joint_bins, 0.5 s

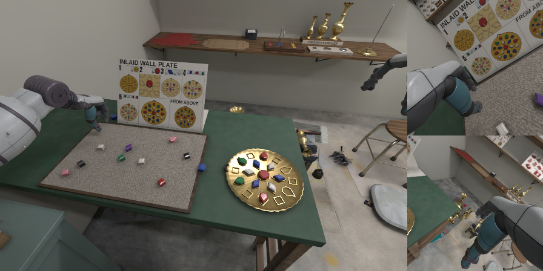R joints 55 91 -21 102 -95 64 -167, 643 -612 1141, 0 0 -100, 100 0 0, 119, tips 21 -13 152, 30 130 154, 6 130 155. L joints 79 49 -50 84 58 -61 11, 877 354 937, 5 2 -100, -97 26 -4, 19, tips 21 -30 153, 23 -86 155, 9 -54 93. Torso joints 467. Base. Camera 205 -9 1434, 74 -8 -67, -11 -99 0

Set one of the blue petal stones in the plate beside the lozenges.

128 129 128 129 128 127 128 255 128 128 128 128 128 128 128 128 128 153 89 127 47 128 137 89 42 128 128 128 128 128 128 128 128 128 128 128 128 128
